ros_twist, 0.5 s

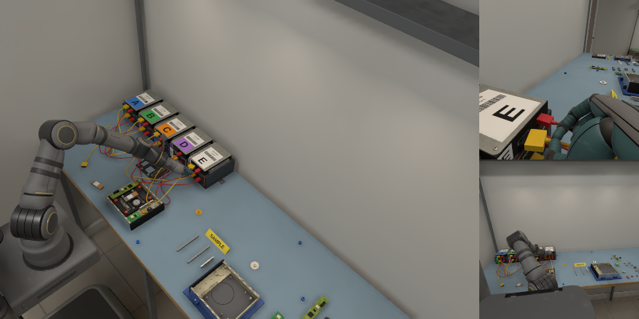R 618 -37 80, 68 -7 -73, -3 -100 7, 0, tips 15 32 91, 16 42 92, 6 38 53. Base. Camera -51 -797 1203, 55 43 -72, 69 -72 10

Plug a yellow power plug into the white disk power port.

twist: {linear: {x: 0.006, y: 0.016, z: 0.000}, angular: {x: 0.02, y: 0.07, z: -0.31}}
gripper: {position: 0.001}
thumb: {thumb_x: 0.000, thumb_y: 0.000, thumb_z: 0.000}
index: {index_x: 0.000, index_y: 0.000, index_z: 0.000}
middle: {middle_x: 0.000, middle_y: 0.000, middle_z: 0.000}
cmd_vel: {linear: {x: 0.000, y: 0.000}, angular: {z: 0.000}}
